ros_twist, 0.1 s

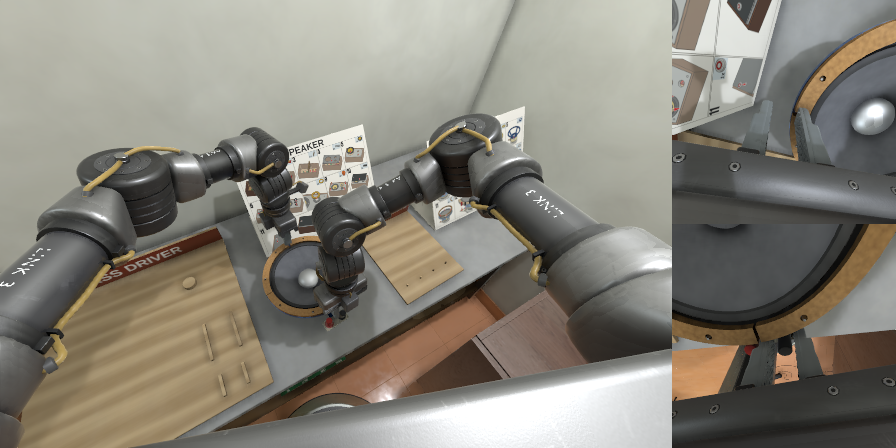R 368 -61 105, -8 0 -100, 42 -91 -3, 21. L 589 63 128, 0 0 -100, -91 -42 0, 26. Base. Camera 123 -11 763, 61 -9 -79, -15 -99 0

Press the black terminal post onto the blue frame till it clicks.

right_twist: {linear: {x: -0.003, y: 0.000, z: 0.025}, angular: {x: 0.00, y: 0.00, z: 0.00}}
right_gripper: {position: 0.028}
left_twist: {linear: {x: 0.000, y: 0.000, z: 0.000}, angular: {x: 0.00, y: 0.00, z: 0.00}}
left_gripper: {position: 0.026}
cmd_vel: {linear: {x: 0.000, y: 0.000}, angular: {z: 0.00}}
